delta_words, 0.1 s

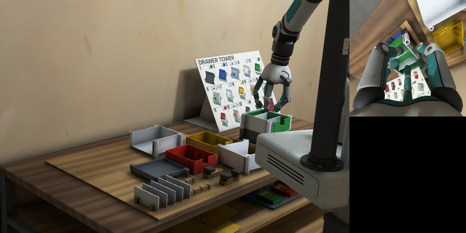R 347 467 1794, -9 99 9, -71 -13 69, 43, tips 0 -28 146, 29 -9 148, 18 25 148, -18 24 148, -29 -9 147. Base. Camera 1447, 1 28 96, 100 -5 0

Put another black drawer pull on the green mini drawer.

R left 27 down 2 near 44 tipnear 1 tipright 1 close 3t500500500i498500499m499499499r501499499l502500500 B500500500
